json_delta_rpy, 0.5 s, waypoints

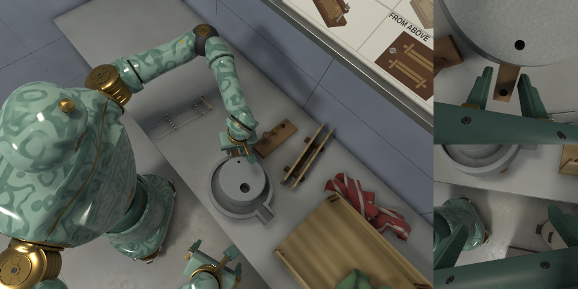R 495 -136 237, 12 40 -91, 96 -29 -1, 110. L 488 206 160, -1 2 -100, -93 -38 0, 36. Base. Camera 480 -137 982, -6 39 -92, 98 20 2

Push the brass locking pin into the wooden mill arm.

{"left": {"position": {"x": 7.2, "y": 10.8, "z": 32.3}, "rotation": {"roll": -1.1, "pitch": -0.7, "yaw": 2.7}}, "base": {"forward": 0.1, "left": 0.1, "turn_left": 0.0}}
